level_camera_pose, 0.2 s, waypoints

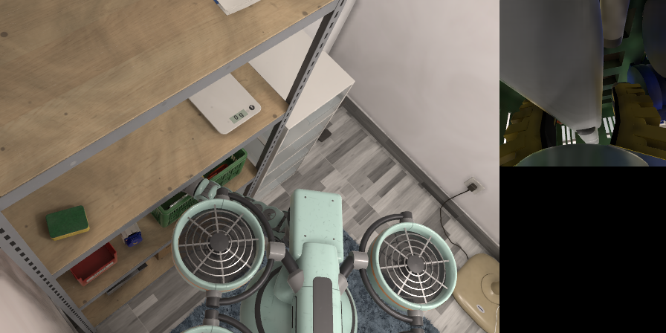R 93 1684 797, 37 83 41, -66 -6 74, 55. Camera 1739, 17 88 44, 98 -19 0
R523921449537583541434494574055

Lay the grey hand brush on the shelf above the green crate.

R523921449537583541433494574015
